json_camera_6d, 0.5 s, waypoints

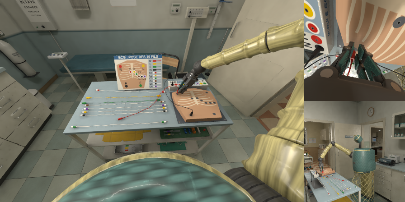R 241 -88 845, -39 64 67, 6 74 -67, 14. Base. Head -8 47. Camera 1455, 0 -68 -73
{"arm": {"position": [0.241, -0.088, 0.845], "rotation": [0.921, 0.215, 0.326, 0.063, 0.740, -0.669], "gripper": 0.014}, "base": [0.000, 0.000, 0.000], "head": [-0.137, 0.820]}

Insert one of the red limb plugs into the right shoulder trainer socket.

{"arm": {"position": [0.241, -0.084, 0.849], "rotation": [0.922, 0.214, 0.324, 0.063, 0.741, -0.669], "gripper": 0.000}, "base": [0.000, 0.000, 0.000], "head": [-0.138, 0.820]}
